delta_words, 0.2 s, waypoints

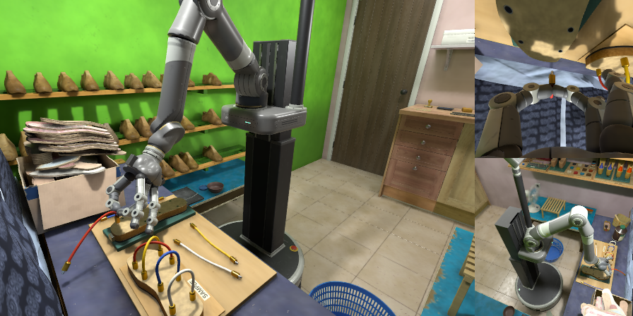R -311 384 565, -36 67 -65, 87 0 -48, 0, tips 0 -14 159, 30 97 175, 0 6 162, -30 98 175. Base. Camera 498, 1 36 93, 100 -3 0

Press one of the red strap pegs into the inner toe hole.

R right 13 down 8 away 14 tipaway 0 open 1t500505497i500511494m500492495r500510494 B500500500
